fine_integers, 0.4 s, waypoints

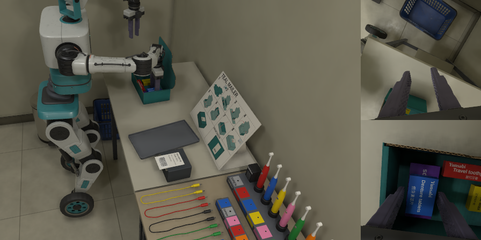R 477 -21 841, 0 0 -100, -13 99 0, 64. L 408 323 1011, 0 0 -100, 78 62 0, 39. Base. Camera 138 -1569 1997, 24 72 -65, 97 -24 9
47722,-2121,84109,2102,-31325,25,6428,40839,32329,101148,-13666,-28258,-40,3928,0,0,0

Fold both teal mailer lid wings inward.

47722,-3066,93495,2720,-31305,-1,6487,40853,32340,101146,-13665,-28256,-33,3928,-2,0,-2
